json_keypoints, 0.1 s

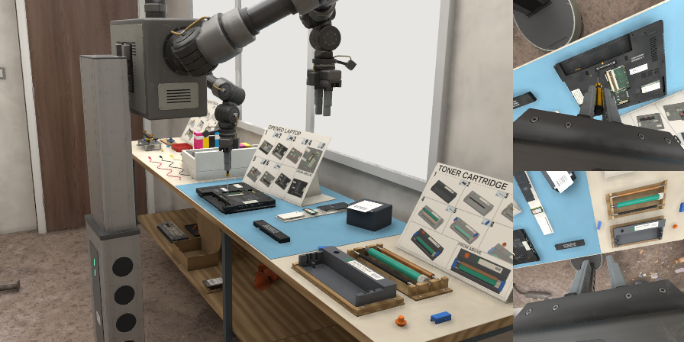R 449 -291 1242, 0 0 -100, -1 -100 0, 30. L 413 279 959, 0 0 -100, 60 80 0, 14. Base. Camera -498 -1609 1457, 47 85 -24, 88 -48 0
{"right": {"points": [449.2, -290.5, 1361.6, 449.4, -265.7, 1241.5, 449.2, -315.6, 1241.6]}, "left": {"points": [412.6, 278.8, 1078.6, 422.8, 292.4, 958.6, 402.7, 265.5, 958.6]}, "base": [0.0, 0.0, 0.000]}

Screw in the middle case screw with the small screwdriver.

{"left": {"points": [413.2, 279.5, 1074.5, 418.1, 288.7, 954.5, 408.7, 271.0, 954.4]}}
